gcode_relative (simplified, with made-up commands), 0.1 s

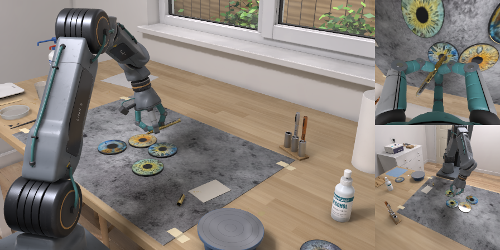R 547 228 80, 13 -21 -97, 49 86 -12, 6, tips 0 -14 131, 6 6 130, -7 7 130. Camera -216 -711 665, 63 65 -42, 72 -70 -1

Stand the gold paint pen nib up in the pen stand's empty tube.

G91 G1 X11.1 Y-9.4 Z3.1 A-3.1 B0.4 C5.4 S0.0
M100 (index) -0.6 -0.8 -1.1
M100 (middle) -1.2 0.1 0.8
